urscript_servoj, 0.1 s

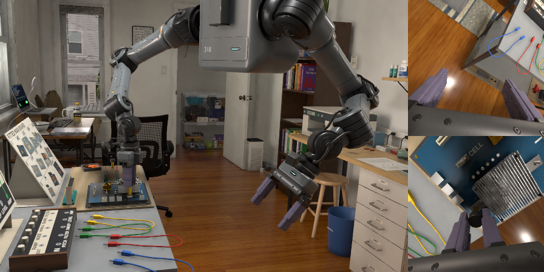R joints 43 63 -94 114 -51 -36 1, 258 -296 87, 0 0 -100, -79 -61 0, 23. L joints -54 3 38 129 -62 -23 -137, 192 331 171, 53 -28 -80, -8 -96 28, 94. Torso joints 612. Camera 858 932 517, -60 -78 -18, -80 60 3
servoj([0.7504, 1.0956, -1.6415, 1.9865, -0.8982, -0.6240, 0.0220]) # right
rq_move(191) # right
servoj([-0.9342, 0.0603, 0.6682, 2.2453, -1.0795, -0.3965, -2.3964]) # left
rq_move(0) # left
set_torso([0.612])

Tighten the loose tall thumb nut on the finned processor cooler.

servoj([0.7210, 1.1020, -1.6067, 1.9907, -0.9047, -0.6317, 0.4829]) # right
rq_move(255) # right
servoj([-0.9355, 0.0598, 0.6683, 2.2479, -1.0802, -0.3968, -2.3945]) # left
